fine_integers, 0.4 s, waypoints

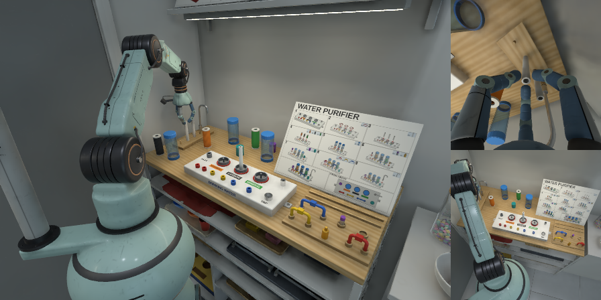R 598 -150 128, 1 0 -100, 95 -32 1, 21, tips 0 -17 147, 17 10 146, -17 9 147. Base. Camera -599 -226 591, 87 -9 -48, -13 -99 -5
59829,-15001,12787,25478,18273,97,2141,0,-1736,14653,1687,1021,14643,-1655,941,14659,0,0,0

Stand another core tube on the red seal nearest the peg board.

59922,-15024,11772,25470,18272,106,802,0,-950,14655,1074,650,14648,-1045,573,14662,23,1,1
